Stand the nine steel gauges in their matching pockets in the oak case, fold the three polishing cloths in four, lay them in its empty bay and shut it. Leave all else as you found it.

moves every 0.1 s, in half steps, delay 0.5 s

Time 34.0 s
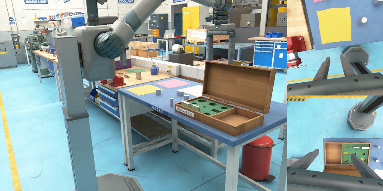C517 R591547537501600497457503590128e529455591 L453579730500600500554500416040e373520756

R643456425451452487500e544546486
R658446427444446486500e545548483
R673434434439442483500e549552480
R684424445438438484500e548558479
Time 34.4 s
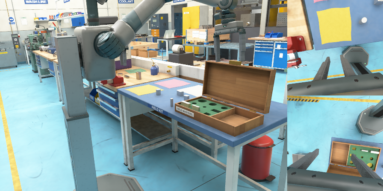C517 R603545529506598483444518581128e533458589 L454579730500600500554500416040e373520756

R693414462435436483500e548564479
R696406481431434482500e548566479
R696400504429432482500e546568477
R692396526429430482500e545568475
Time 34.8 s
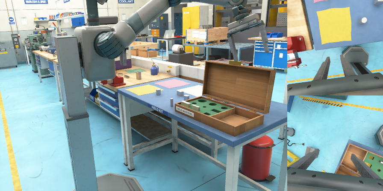C517 R629537517522588457425543551128e539464586 L454579730500600500554500416040e373520756

R684394549429430482500e545570475
R672398569431432482500e540570472
R657404588431434484500e538568471
R638412603435438483500e534566472
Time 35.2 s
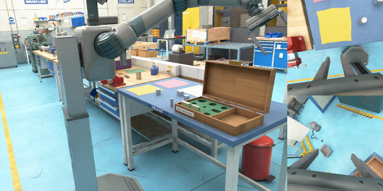C517 R659523514546566441420560504128e547474582 L454579730500600500554500416040e373520756

R618420613438442484500e532564473
R599432618444446484500e528560474
R579442615448450485500
R563454609455456487500
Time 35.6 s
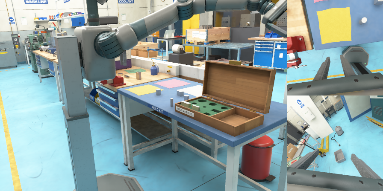C517 R683509522569543442429559461128e553483578 L454579730500600500554500416040e373520756

R548464599459462488500
R533472582466470491500
R522480566475476492500
R513486546482482495500
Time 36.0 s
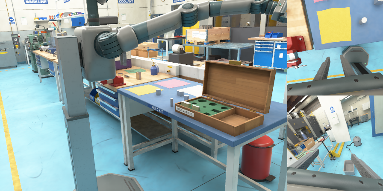C517 R700498540586521454450545426128e557491574 L454579730500600500554500416040e373520756

hold
hold
R496498499
hold
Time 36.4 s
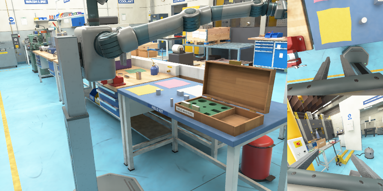C517 R707493554594509467466531411128e559497572 L454579730500600500554500416040e373520756

hold
hold
hold
hold
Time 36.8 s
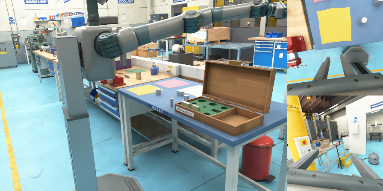C517 R709492558596506471471528408128e559498572 L454579730500600500554500416040e373520756

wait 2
R496496493498500499500
R497494488496498499500
R498490486493498498500
R498486484493496496500
R499482482491496496500
R499480480488496495500
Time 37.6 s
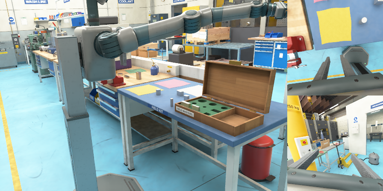C517 R709492558596506472471528408128e559498571 L454579730500600500554500416040e373520756

R500474477486496494500
R501472475483494492500
R501468475481494491500
R501462473477492492500
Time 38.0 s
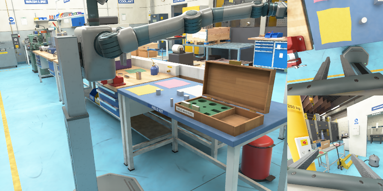C517 R710491556596504473473524407128e560498570 L454579730500600500554500416040e373520756

R499458473475492490500
R497452474474492488500
R496448478471492485500
R495444483469492484500
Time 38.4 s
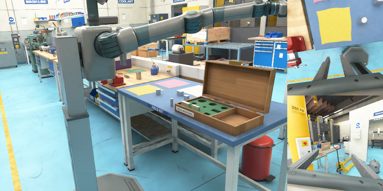C517 R711487553597498475476517404128e560499568 L454579730500600500554500416040e373520756

R494440485466490482500
R491436490462490483500e509518471
R486430495460488482500e509512473
R482424501457488479500e507510471
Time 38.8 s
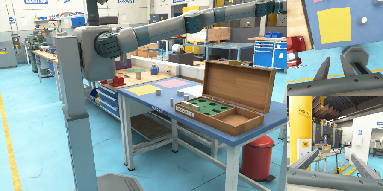C517 R711479550597488481481503402128e561499566 L454579730500600500554500416040e373520756

R475414509453488473500
R469416517453488473500
R466420526451488472500
R461424538448488471500
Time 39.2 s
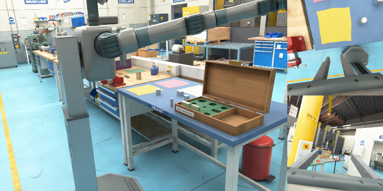C517 R711472549597479488485489402128e562502562 L454579730500600500554500416040e373520756

R455426548446486469500e504516478
R449430557445486467500e505516480
R444438569445484467500e505518480
R439448579445482465500e503516482
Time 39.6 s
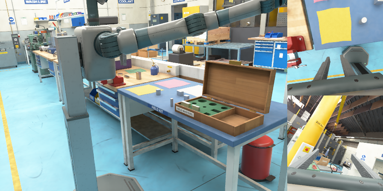C517 R709459551594465501489466407128e563503558 L454579730500600500554500416040e373520756

R433458589442482464500e505516482
R429468598442480464500e503514481
R425482606442480462500e503514481
R421494611442478462500e504512478
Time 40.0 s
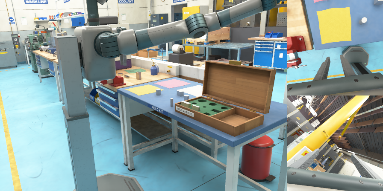C517 R702447561585453522487439421128e563505555 L454579730500600500554500416040e373520756

R415508614444476461500e505514480
R413520613446474463500e503514481
R411528607451472464500e501508481
R410536603453472465500e501508481
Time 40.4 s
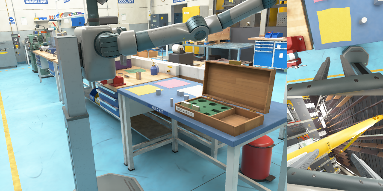C517 R693442574574449543482423439128e564507553 L454579730499600500554500416040e373520756

R412542595458472468500e501508481
R413550590460470469500e502506483
R413562584463470473500e500504484 Le504496501
R414568580464468475500e498502486
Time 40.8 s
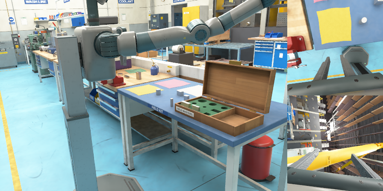C517 R681444593558452566472413460128e564511551 L454579730500600500554500416040e373520756

R414578573467468478500e500506485 Le505508503
R417582566469468479500e501502487
R419588560470468481500e497504490
R421590551472468483500e498504492
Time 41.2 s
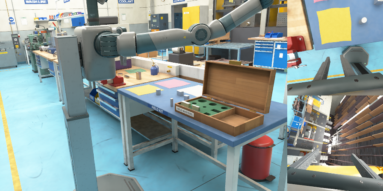C517 R669451608539460583462411475128e565514548 L454578730499600500554500416040e373519756

R423592544475470486500e502510491
R425596537476470488500e500512492
R429594530478470489500e500508494 Le507500502
R432592523481470491500e501504496 Le509496502
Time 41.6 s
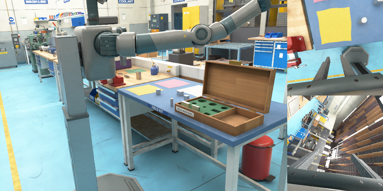C517 R657464620520472594455412484128e565516545 L454579730500600500554500416040e373519756

R434590518483472492500e499506496
R437586511484474496500e501510496
R441580506487476497500e499508498 Le505500503
R445576503489476497500e502506499
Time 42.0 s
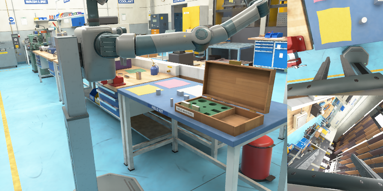C517 R646479627504484599451414488128e565519542 L454578730499600500554500416040e373520756

R450570499491478498500e502504501
R456564498491480498500e499504502
R459556495492482500500e499504502
R463550494494484500500e500506506
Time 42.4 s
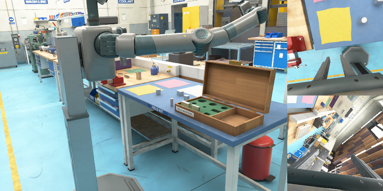C517 R636492629489492599450414488128e565522540 L454579730499600500554500416040e373520756

R467542493494486500500e499504504
R471536493496488499500e499506504 Le504496501
R478530494496492501500e501504504
R481522493498494501500
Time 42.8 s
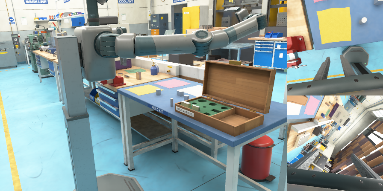C517 R630503630478497598451414486128e565523538 L454579730499600500554500416040e373520756

R486516494498494501500
R490508494
hold
R493500498
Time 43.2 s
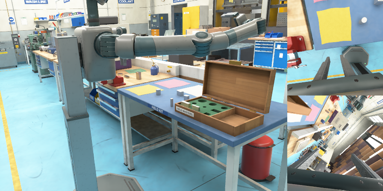C517 R625510629472500596452413485128e565524537 L454578730500600500554500416040e373520756

hold
hold
R497498497
hold
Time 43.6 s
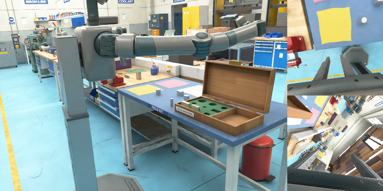C517 R624512629470500595452413485128e565525537 L454579730499600500554500416040e373520756

R496498499
R487500506497498497500
R470504519493492491500
R446512538487486483500
R420520557479478475500
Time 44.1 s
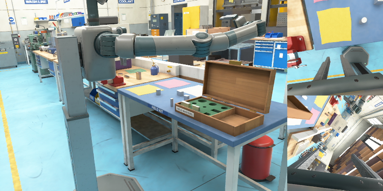C517 R624512629470500595453413485128e565525537 L454579730500600500554500416040e373520756

R394530575472470464500
R371542583465460456500e501460543 Le505500503
R354556581460454447500
R344570574456448437500
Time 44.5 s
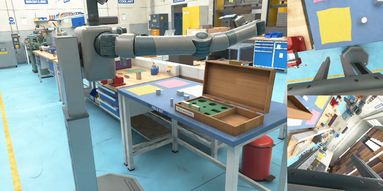C517 R620513632466506594449415486128e565524537 L454579730499600500554500416040e373520756

R340582560454442432500
R344590545453438426500
R356594527452436424500
R370596509454436421500e492438554
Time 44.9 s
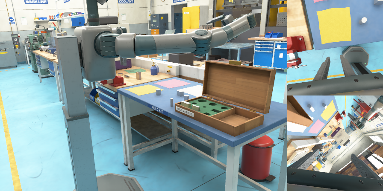C517 R604518644454527584435425489128e565520541 L454579730499600500554500416040e373520756

R390590493456436421500e491440550
R409584479458436424500e488440549
R430572472462438430500
R446562469466444435500
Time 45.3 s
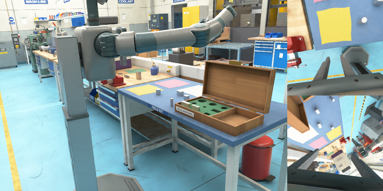C517 R580532653449564557416450481128e565513549 L454579730499600500554500416040e373520756

R460548469470450442500
R472536473474456451500
R480526474479464462500
R486516481486474471500
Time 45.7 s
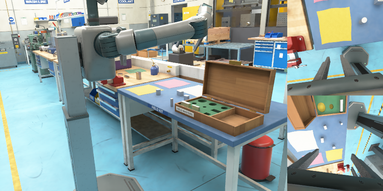C517 R564546651468592524411480459128e563503555 L453579731500600500554500416040e373520756

R492510486491484482500
hold
R498500494
hold
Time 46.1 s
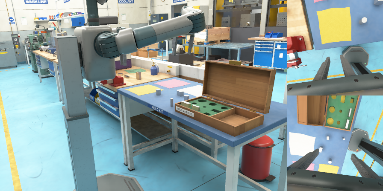C517 R559553647494600503422497438128e561498560 L453579731499600500554500416040e373520756

hold
hold
hold
R496496495
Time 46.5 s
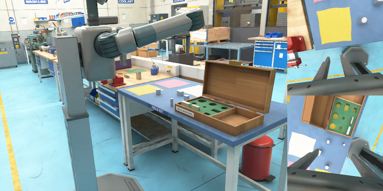C517 R558554646500600500425500434128e561496561 L454579730500600500554500416040e373520756

hold
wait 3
R499506498500500500496
R502516501500500500486
R505532505
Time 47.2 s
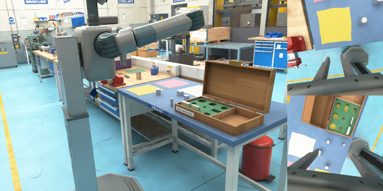C517 R558554646500600500425500434128e561496561 L454579730500600500554500416040e373520756

R511548509500498500484e504524514
R514568515
R518586520499498498481
R521604525
R524616529499500498482
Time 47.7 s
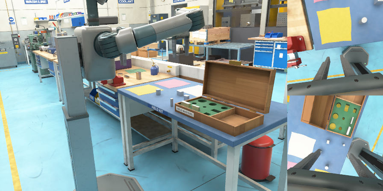C517 R558556646500600500425500434114e561497562 L453579730500600500554500416040e373520756

R527622530502500499500e502570537
R527626530502500499489
R526628526
R523626523
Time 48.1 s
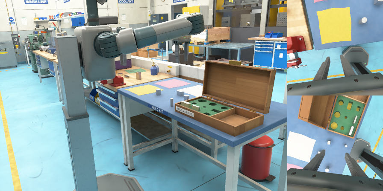C517 R562570650500600499426500433065e562504565 L454579730500600500554500416040e373520756

R519622518
R515614510
R512600507e493558521
R509582504501498498497
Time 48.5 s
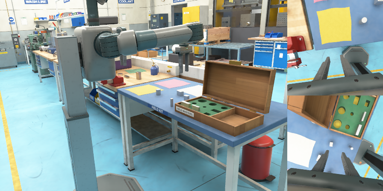C517 R565587655500600499426499433050e562515570 L454579731500600500554500416040e373520756

R506562500
R504542499
R501524498500500500500
hold
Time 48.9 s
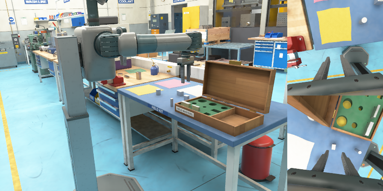C517 R568606657500600500426499433050e561526573 L454579731500600500554500416040e373520756

hold
hold
hold
hold
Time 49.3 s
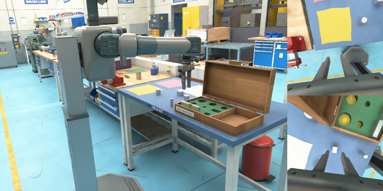C517 R569614658500600500426500433047e561530574 L454579730500600500554500416040e373520756

hold
R499504498
R499512498
R499526498
R499536498
R499550498
R499558498
R499560498
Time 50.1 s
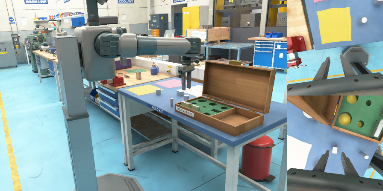C517 R569615658500600500426500433047e561531574 L454579730500600500554500416040e373520756

R499554498
R499542498
R499530498
R499518498e496506507
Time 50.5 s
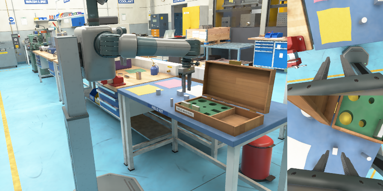C517 R570621658500600500426500433047e560536575 L454579730500600500554500416040e373520756

hold
hold
hold
hold
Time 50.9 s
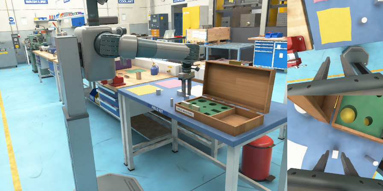C517 R570630658500600500426500433047e559540576 L454579730500600500554500416040e373520756

R499498496500500500460
R499498496500500500460
R499498498500500500460
R499498498500500500490
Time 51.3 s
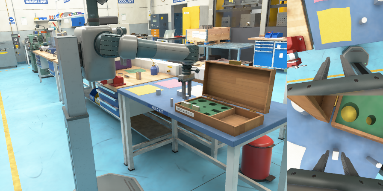C517 R570631658500600500426500433047e559540577 L454579730500600500554500416040e373520756

R499498498500500500490
R499498498500500500490
hold
hold
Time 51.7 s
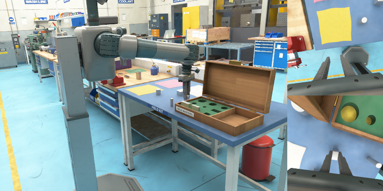C517 R570631658500600500426500433024e559540577 L454579730500600500554500416040e373520756

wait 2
R497490497
R497480497
R499462496
R499442498
R499420498
R496404495
R493394475500502500500
R489398451500506500500e518440452
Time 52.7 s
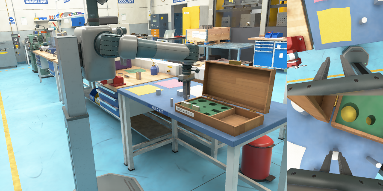C517 R570629658500600500426500433024e559539576 L454579731499600500554500416040e373520756

R482420420500510500500e521448419
R477446394500514500500e521460397
R476472376501514502500e518480385
R481484368501514502500e514486376
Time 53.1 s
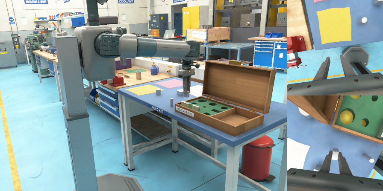C517 R570619658500600500426500433024e561532574 L454579730500600500554500416040e373520756

R493490367499512502500
R505494366
R519494366498506501500
R530496367
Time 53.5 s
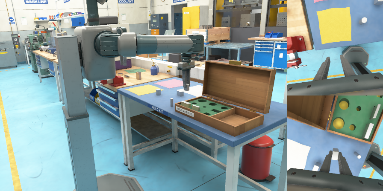C517 R567607647501600500423501437024e564525560 L454579730500600500554500416040e373520756

R534496368500504500500e485492378
R537496370500504500500
R537496370
R537496370498504501500
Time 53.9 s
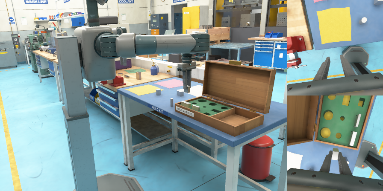C517 R567606624500600500419500442024e565524540 L454579731500600500554500416040e373521756

R537496370
R537496372e464494398
R537496372500502500500e460492401
R536500374500504500500
